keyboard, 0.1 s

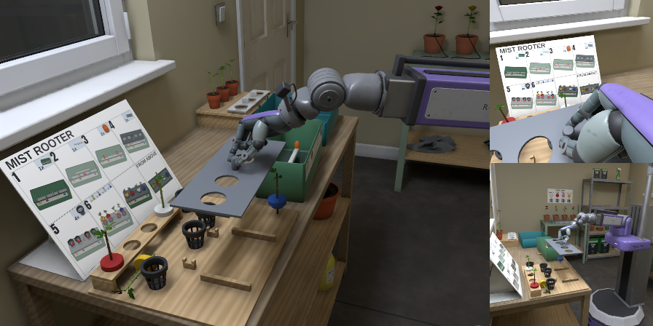R -36 385 807, -53 74 -41, -61 1 79, 0, tips 14 37 121, 16 63 122, 7 33 70, -8 29 64, -17 31 57. Camera 616, -2 44 90, 100 5 0

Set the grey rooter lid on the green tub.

> d6 w23
